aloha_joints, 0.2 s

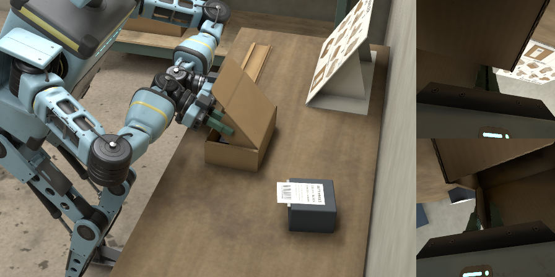R joints 104 33 -86 126 7 -95 92, 566 -109 122, 92 -3 -38, 6 100 7, 20. L joints 106 26 -105 122 -16 -103 105, 556 86 108, 100 7 -7, -7 100 -7, 3. Torso joints 345. Base. Camera 915 -1448 1119, -24 77 -60, 96 29 0
[1.857, 0.456, -1.826, 2.133, -0.286, -1.795, 1.834, 0.02, 1.815, 0.582, -1.510, 2.206, 0.120, -1.663, 1.614, 0.18, 0.345, 0.000, 0.000, 0.000]

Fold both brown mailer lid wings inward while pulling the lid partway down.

[1.857, 0.452, -1.829, 2.129, -0.281, -1.794, 1.827, 0.04, 1.819, 0.592, -1.466, 2.236, 0.222, -1.681, 1.572, 0.18, 0.345, 0.000, 0.000, 0.000]
